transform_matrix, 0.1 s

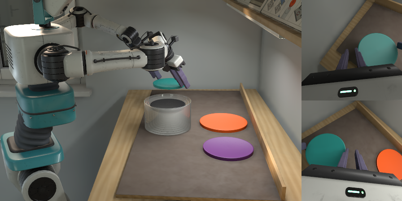R 651 -16 118, 56 10 -83, 19 -98 1, 26. L 611 184 118, 55 12 -83, 20 -98 0, 26. Base. Camera -201 -1452 603, 41 86 -32, 90 -44 -2
right matrix: 0.810 0.186 0.555 0.651 0.161 -0.982 0.095 -0.016 0.563 0.012 -0.826 0.118; gripper: 0.026
left matrix: 0.809 0.202 0.552 0.611 0.165 -0.979 0.116 0.184 0.565 -0.003 -0.825 0.118; gripper: 0.026
base: 0.000 0.000 0.000

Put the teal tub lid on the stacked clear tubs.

right matrix: 0.816 0.177 0.550 0.629 0.150 -0.984 0.094 -0.046 0.558 0.006 -0.830 0.140; gripper: 0.027
left matrix: 0.814 0.176 0.553 0.595 0.149 -0.984 0.095 0.149 0.561 0.005 -0.828 0.140; gripper: 0.027
